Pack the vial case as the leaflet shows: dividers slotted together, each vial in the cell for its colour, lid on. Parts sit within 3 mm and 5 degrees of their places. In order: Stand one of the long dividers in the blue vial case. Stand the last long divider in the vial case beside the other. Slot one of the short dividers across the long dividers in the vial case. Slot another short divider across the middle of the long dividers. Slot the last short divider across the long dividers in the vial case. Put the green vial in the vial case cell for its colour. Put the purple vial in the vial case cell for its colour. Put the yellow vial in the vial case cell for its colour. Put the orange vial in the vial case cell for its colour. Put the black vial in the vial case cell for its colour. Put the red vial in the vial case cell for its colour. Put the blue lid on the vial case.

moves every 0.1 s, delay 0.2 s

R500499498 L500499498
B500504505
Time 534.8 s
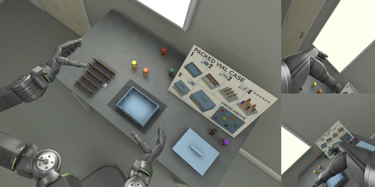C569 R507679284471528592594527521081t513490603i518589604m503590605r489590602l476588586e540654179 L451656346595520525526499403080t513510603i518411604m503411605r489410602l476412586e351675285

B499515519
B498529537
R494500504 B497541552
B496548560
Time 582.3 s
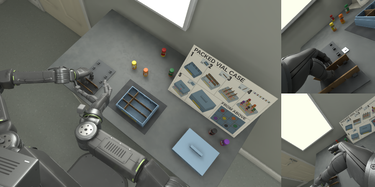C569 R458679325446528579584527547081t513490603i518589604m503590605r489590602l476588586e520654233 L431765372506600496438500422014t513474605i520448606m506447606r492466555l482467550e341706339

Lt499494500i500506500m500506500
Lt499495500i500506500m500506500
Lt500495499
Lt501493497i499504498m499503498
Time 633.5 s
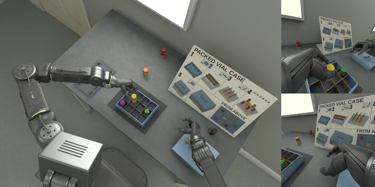C569 R555753306443571542559500581022t513515605i513564605m505536562r492534555l482533550e576698200 L493744340547564439420501440010t513477604i514445605m506462553r492466548l482465543e379706348

R562500474498512497500
R562500473498512497500
R560500473498512498500 Lr500499499
R557500475498512498500
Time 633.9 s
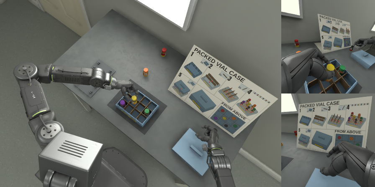C569 R576753298451574547570501572022t513515605i513564605m505536562r492534555l482533550e573696191 L493747340546563437419500441010t513477604i514445605m506462553r491465547l482465543e380707349

R551501480498510498500
R543504485499508498500
R529507494499506498500
R516509501
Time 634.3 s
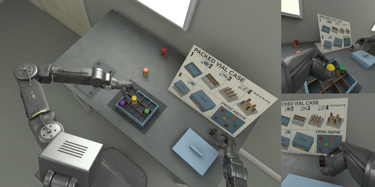C569 R594753290459576551578501562022t513515605i513564605m505536562r492534555l482533550e571698186 L493747339546563437419500441010t513477604i514445605m506462553r491464547l482465543e380707349

R506507504
hold
hold
hold
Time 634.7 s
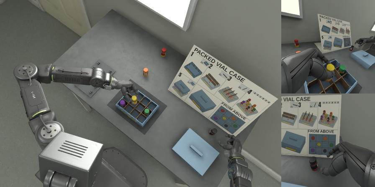C569 R600756290462576552581500559022t513515605i513564605m505536562r492534555l482533550e572698187 L493747340546563437419500441010t513477604i514445605m506462553r491464547l482465543e380707349

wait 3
R498499500 L498500500
hold
hold
R499499500
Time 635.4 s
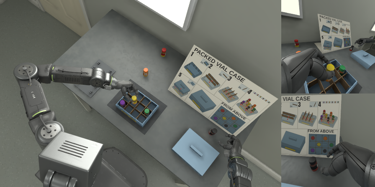C569 R601756290462577552581500559022t513515605i513564605m505536562r492534555l482533550e572698188 L493747340546563437419500441010t513477604i514445605m506462553r491464547l482465543e380707349

hold
hold
L499507499501500500500
L499515500
L499522500
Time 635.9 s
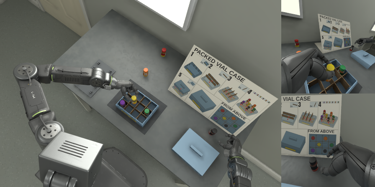C569 R600756290462577552581500559022t513515605i513564605m505536562r492534555l482533550e572698188 L493747340546563437419500441010t513477604i514445605m506462553r491464547l482465543e380707348

L499524500
L499522500
L498520499e505503502
L499515499e504502502
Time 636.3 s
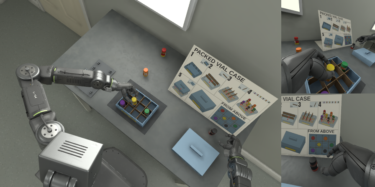C569 R600756290462577552581500559022t513515605i513564605m505536562r492534555l482533550e572698188 L493754340546563438419500441010t513477604i514445605m506462553r491464547l482465543e381709349

L499512499
hold
hold
hold
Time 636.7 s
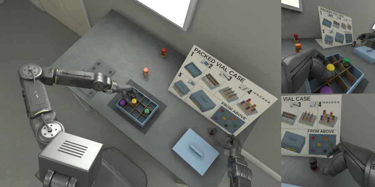C569 R600756290462577552581500559022t513515605i513564605m505536562r492534555l482533550e572698188 L493759340546563438419501441010t513477604i514445605m506462553r491464547l482465543e382710349

L499501499500499500500t501491498i500509498
L499501499500498500500t500497499i500503499
L499501499500497500500t500501500i500499500
Lt500501500
Lt499502500i500498500
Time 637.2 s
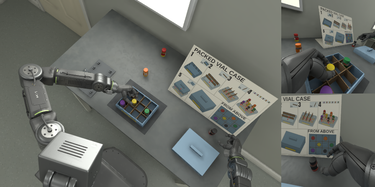C569 R600756290462577552581500559022t513515605i513564605m505536562r492534555l482533550e572698188 L493759340547563438420501440011t514477604i513444605m506462553r491464547l482465543e382711349

L498498500t499502500i500498500
L497490503500501501500t499506500i500494500m500500502r500501501l500500501
L495482509500502501500i500495500m500501505r500502503
L495479523500500500500m500502506r500501505l500501503
